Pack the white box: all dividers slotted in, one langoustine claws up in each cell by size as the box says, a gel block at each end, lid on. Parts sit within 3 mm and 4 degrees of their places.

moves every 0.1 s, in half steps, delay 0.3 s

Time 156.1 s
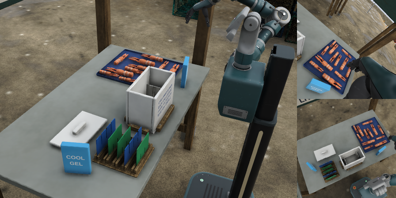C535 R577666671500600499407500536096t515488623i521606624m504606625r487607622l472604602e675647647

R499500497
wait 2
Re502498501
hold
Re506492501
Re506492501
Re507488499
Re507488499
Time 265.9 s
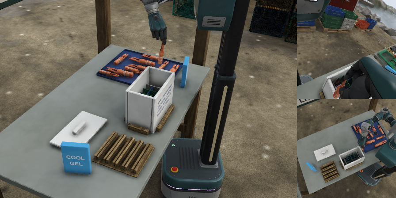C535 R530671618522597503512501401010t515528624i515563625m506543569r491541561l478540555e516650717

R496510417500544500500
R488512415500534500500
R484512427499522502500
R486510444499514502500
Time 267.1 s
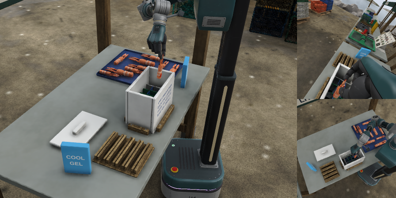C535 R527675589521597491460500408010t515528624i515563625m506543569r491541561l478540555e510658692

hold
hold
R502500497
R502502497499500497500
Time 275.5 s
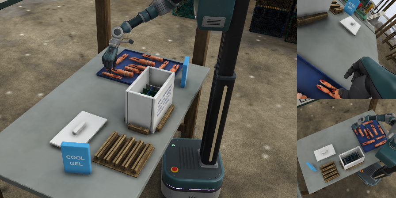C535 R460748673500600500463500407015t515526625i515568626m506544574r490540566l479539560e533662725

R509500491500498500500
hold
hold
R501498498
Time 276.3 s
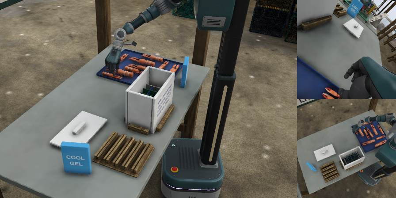C535 R465749670500600501464501407015t515526625i515568626m506544574r490540566l479539560e534662726

R521502548545500481500
R521502557550502480500
R518512549544502483500
R514528533532500488500
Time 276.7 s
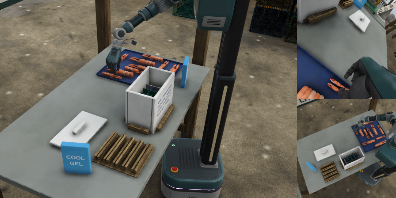C535 R467749677508597521465523409015t515526625i515568626m506544574r490540566l479539560e530657727

R511534522517500494500
R510522519
R512510520
R512502523500500500500
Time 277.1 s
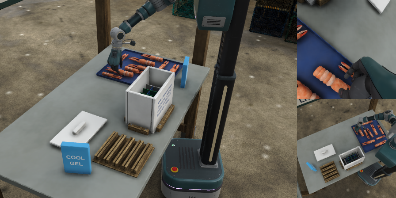C535 R470753686516589543468546417015t515526625i515568626m506544574r490540566l479539560e526657724

R512500523e505492512
R512498520i499500499
R508492514
R505482503
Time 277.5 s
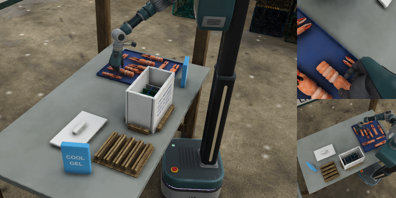C535 R472755691517588543468547418015t515526625i515568626m506544574r490540566l479539560e528656726

R496472486494500503500
R490470465483500506500
R483476445470500513500
R478484428459500516500
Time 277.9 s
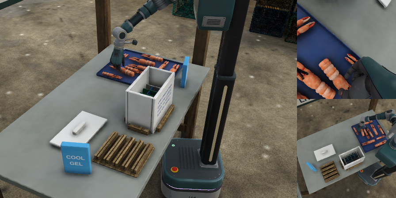C535 R472752692516589542468545417015t515526625i515568625m506544574r490540566l479539560e529654729

R476492427456500517500
R475496431458500518500
R481496444466500515500
R487498461476500510500
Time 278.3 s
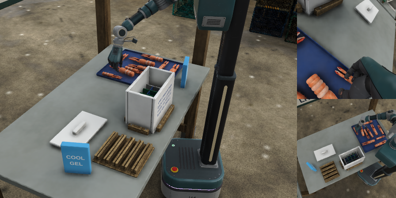C535 R468749679507598519464520409015t515526625i515568625m506544574r490540566l479539560e532657729

R495498476485500506500
hold
hold
hold
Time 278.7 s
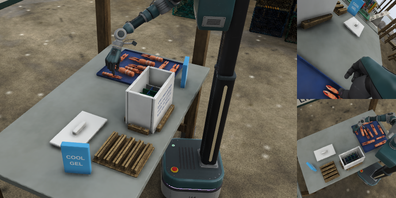C535 R464749669500600500464500407015t515526625i515568625m506544574r490540566l479539560e534662726

hold
hold
hold
R504500497
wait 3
R498498503506500497500
R492500510515500494500
R480500519525500491500e457478483
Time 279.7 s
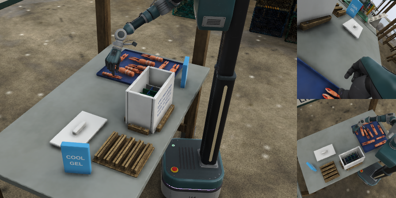C535 R464749669500600500464499407015t515526625i515568625m506544574r490540566l479539560e534662726

R474506527536500486500
R466510532538500485500
R473520528536500486500
R485524519523500492500
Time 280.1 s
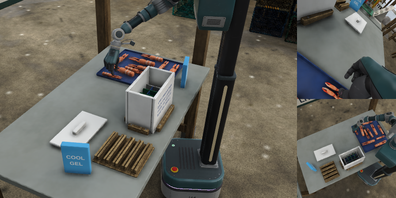C535 R461750674506599515464516408015t515526625i515568625m506544574r490540566l479539560e527659723

R496526507511500497500
R504518505
R506508506
R506500510
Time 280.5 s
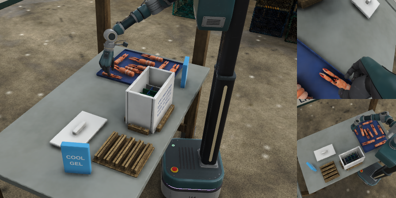C535 R457755679513594532466534412015t515526625i515568625m506544574r490540566l479539560e521659715

R508500511
R506498510
R505496507
R503486502
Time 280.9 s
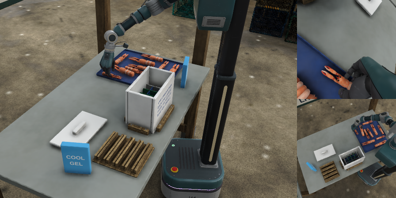C535 R458755681512594532466534412015t515526625i515568625m506544574r490540566l479539560e522659716

R506476494497498501500
R513470480484496507500
R526474469471492511500
R535480462463490514500
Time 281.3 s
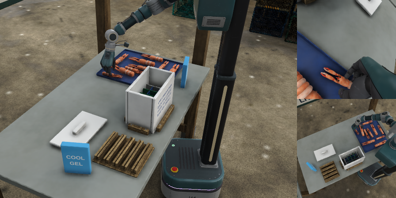C535 R459753681512595530466533412015t515526625i515568625m506544574r490540566l479539560e522658718

R535486462461490513500
R526492469469494510500
R518496480480496507500
R508496490491498504500
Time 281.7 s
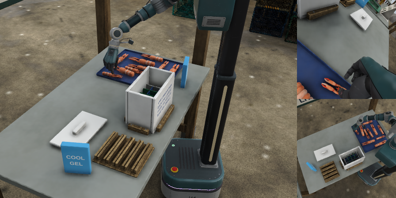C535 R464749674503600509470510405015t515526625i515568625m506544574r490540566l479539560e531660725

R505498496
Re496496500
hold
hold
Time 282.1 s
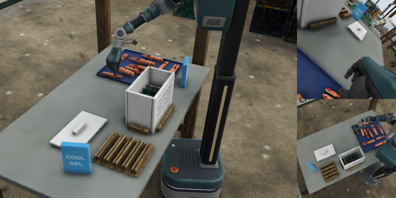C535 R466749671499600500471500404015t515526625i515568625m506544574r490540566l479539560e535662727

hold
R507504504
R514510508
R528520520
R535528527500498500500
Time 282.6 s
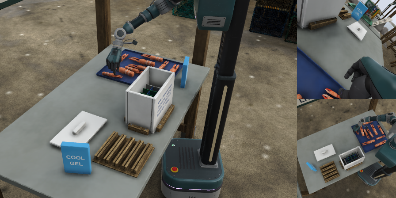C535 R466749672500600500472500404015t515526625i515568625m506544574r490540566l479539560e534661727

R534536526
R522538514
R511534504
R505526498500500500500
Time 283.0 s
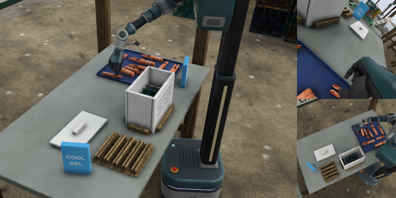C535 R471754676500600500472500404015t515526625i515568625m506544574r490540566l479539560e539663729

R501512498
hold
hold
hold
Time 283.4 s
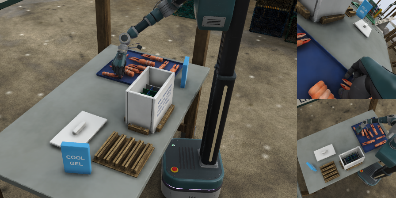C535 R473760677500600500472500404015t515526625i515568625m506544574r490540566l479539560e539666727

hold
hold
R501498498
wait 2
Rt500506500i500496501
hold
Ri501495500
Rt500504498i501496498m500500499r500500499l500500499
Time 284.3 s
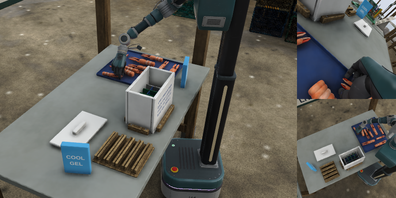C535 R473760677500600500472500404013t515527625i515567625m506544574r490540566l479539560e539666727

R501484498501500503500m500500498r500500498l500500498
R498460499502500505500i500497499m500500497r500500497l500500497
R489432503502500508500t500504499m500500497e502460538
R480414507503500511500r500501498
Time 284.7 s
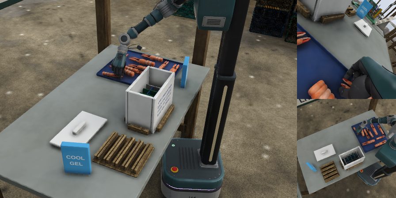C535 R473759677500600500472500404010t515530624i515565625m506544573r490540565l478539559e539666727

R465408510503500511500m500500498l501501499
R452412512505500512500
R445426513505500512500
R449448513503500511500
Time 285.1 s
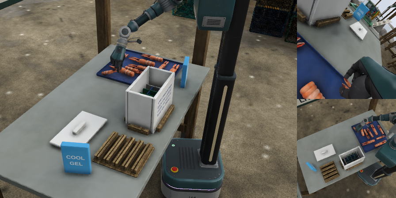C535 R468744679493600502472500404010t515530624i515565625m506544570r490541562l479540556e540657734

R456468512501500507500
R459482512500500504500
R467488507
R480492503
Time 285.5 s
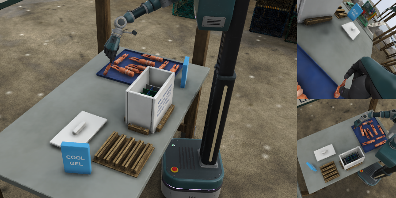C535 R456733682486599504472500404010t515530624i515565625m506544569r490541562l479540556e537653735

R485486503501500498500
R476474505499500493500
R461460508495500481500
R448452510491500467500
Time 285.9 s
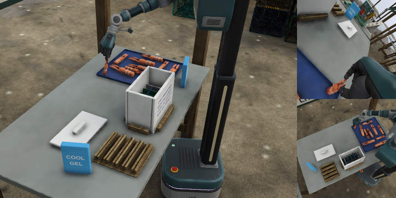C535 R452731683486599504472500404010t515530624i515565625m506544569r490541562l479540556e534653733

R454430500488500459500e414466436
R476402486486500455500e423452445
R509394468490502465500
R543410451495502481500
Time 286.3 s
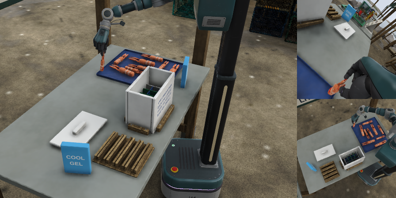C535 R443719685509600497472500404010t515530624i515565625m506544569r490541562l479540556e521650724

R567426437
R578430429501502498500t501503500r500500499
R579428420501504498500
R580428419500504500500e527472538
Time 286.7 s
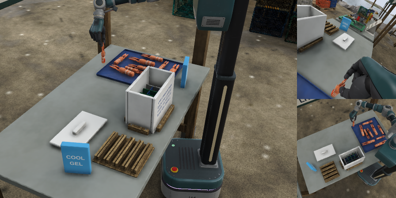C535 R449703676521598493471500404010t515530624i515565625m506544569r490541562l479540556e520643727

R580430419500504500500
R583432418
R584436416498504499500
R586442415
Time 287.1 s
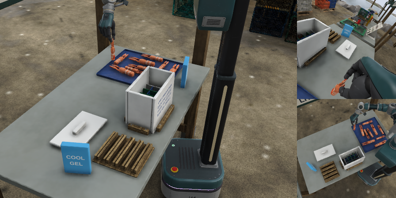C535 R465689661521598493469500405010t515530625i515565625m506544569r490541561l479540556e526638735

R587450414500504500500
R591458411501504498500
R592468409
R593476408499504497500e469494474
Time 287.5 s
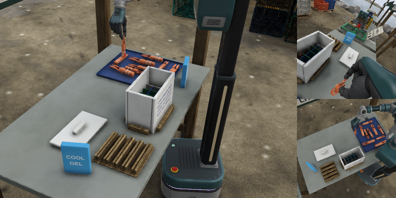C535 R482677644520598493466500406010t515530625i515565625m506544569r490541561l479540556e527635737

R594482406500504500500e461500462
R594490406500504500500e456506452
R592496405500504500500e451518436
R590498404
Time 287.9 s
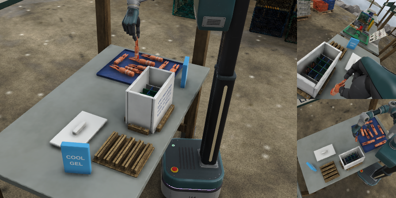C535 R500672626521598492464500407010t515530625i515565625m506544569r490541561l479540556e520634731

R583502400498504499500
R569504397
R550508398
R529510399500502500500
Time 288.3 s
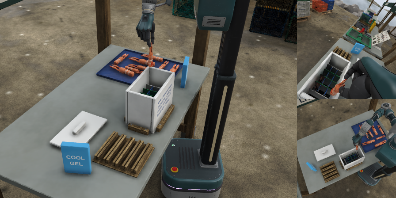C535 R518671607520598492462500407010t515530625i515565625m506544569r490541561l479540556e509638715

R510514412
R499512428
R493508450
R493504471
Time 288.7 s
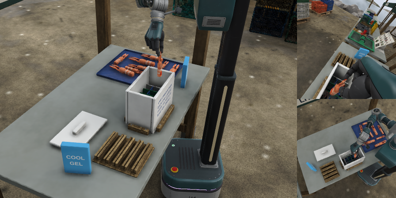C535 R524673585521597491461500408010t515530625i515565625m506544569r490541561l479540556e502643693

R496502486
hold
R502500497
hold
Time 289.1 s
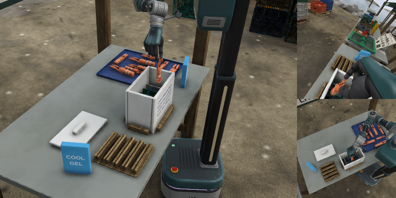C535 R523674580521597491461500408010t515530625i515565625m506544569r490541561l479540556e501644686

hold
hold
R503500499
R503502499
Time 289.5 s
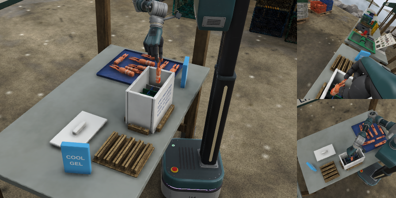C535 R523674580520597491461500408010t515530625i515565625m506544569r490541561l479540556e501644686

hold
hold
hold
hold
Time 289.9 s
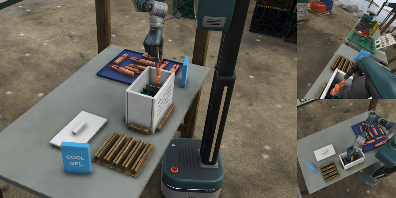C535 R523675580520597491461500408010t515530625i515565625m506544569r490541561l479540556e501644686

hold
hold
hold
hold
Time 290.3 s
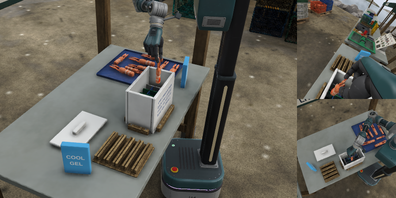C535 R523675580520597491461500408010t515530625i515565625m506544569r490541561l479540556e501644686

hold
R504502497
R504508497
R504514497502502501500
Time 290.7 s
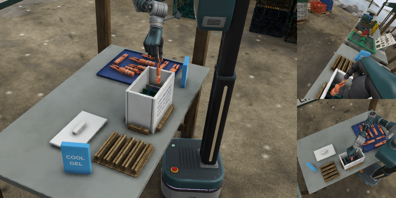C535 R523675580520597491461500408010t515530625i515565625m506544569r490541561l479540556e501644686

R504524497
R504532497
R504544497502500501500
R502552497501500503500
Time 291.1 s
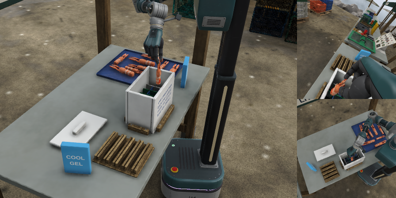C535 R523678580520598491460500408010t515530625i515565625m506544569r490541561l479540556e502646686

R502562497e513526505
R502570497
R503576499
R503580499
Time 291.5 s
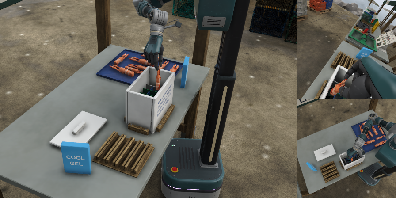C535 R523689580519598492460500408010t515530625i515565625m506544569r490541561l479540556e504651687

R501582498
R501582498
R501578498
R501572498e518526501
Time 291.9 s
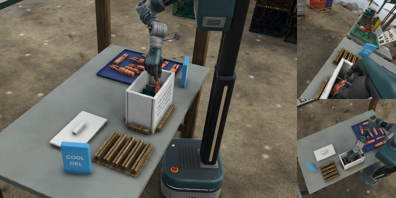C535 R523703580519598492460500408010t515530625i515565625m506544569r490541561l479540556e509659688

R501566498e514520499
R501558498
R501548498
R504540497
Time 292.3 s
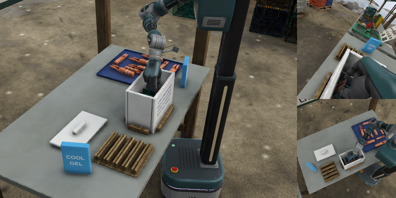C535 R523720580519598492460500408010t515530625i515565625m506544569r490541561l479540556e513664688

R501528498
R501520498
R501510498
hold
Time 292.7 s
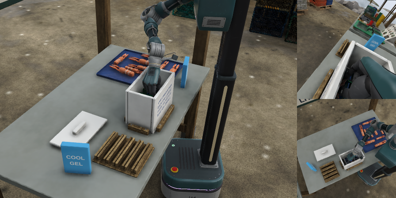C535 R523727580519598492460500408010t515530625i515565625m506544569r490541561l479540556e516668688

R501500498
hold
hold
Rt500502500i500498500
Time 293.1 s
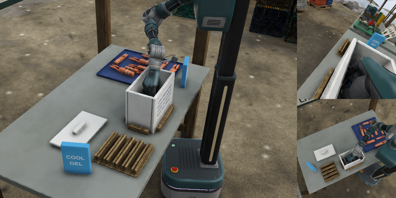C535 R524728580519598492460500408010t515530625i515565625m506544569r490541561l479540556e516669688

Rt501500500i500499500
Rt500499500i500501500
Rt500498500i500502500
Rt500498500i500502500
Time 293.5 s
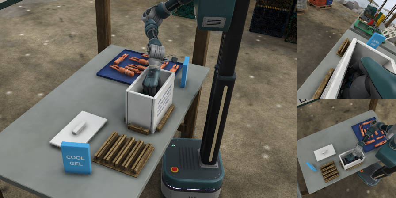C535 R523728580519598492460500408011t515529625i515566626m506544569r490541561l479540556e516669688

hold
Rm500500502r500500502l500500501
Rm500499503r500499503l500500502
R501494498t500499500i500499500m500499503r500499503
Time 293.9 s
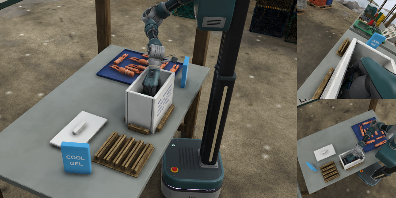C535 R523728580519598492460500408014t516527625i515568626m506544569r490541561l479540556e516669688

R501482498i500499500m500500502r500500502l500500502
R503460499m500500502r500500502l500499501
R504436497
R503418499l500499501
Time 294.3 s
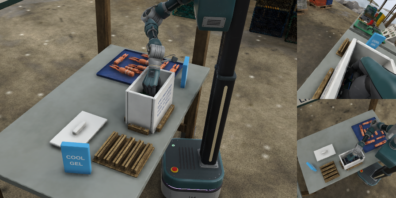C535 R523726580519598492460500408014t515526625i515567626m506543573r490540565l479540558e516668688

R502404501e466454499
R501412523502494501500
R497432558502482501500
R491460594503474504500
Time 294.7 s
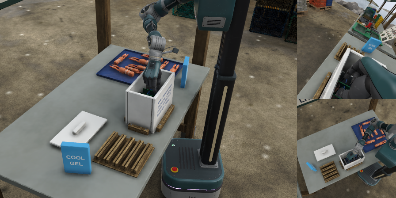C535 R523712580519598492460500408014t515526625i515567626m506543574r490540566l478539559e511662689

R488482615503468504500
R489496622501466503500
R489500622501466503500e529426612
R489500622500466504500e536424603
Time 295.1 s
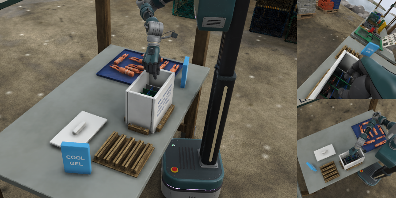C535 R521702596517598496475500403014t515526625i515567626m506543574r490540566l478539560e509650704

R487500621502466505500e546434594
R489504622502466505500e558448589
R494506622500466504500
R501512622500464504500
